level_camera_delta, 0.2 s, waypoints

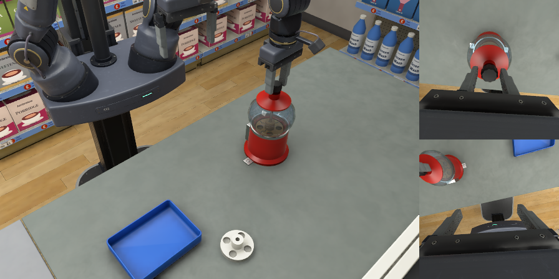R -49 417 739, 0 100 0, -84 0 -54, 110. L 170 552 773, 0 100 0, -74 0 -67, 43. Base. Camera 1590, 0 70 72, 100 0 0

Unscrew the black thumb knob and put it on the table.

R500500500 L499500500500560500500 B500500500
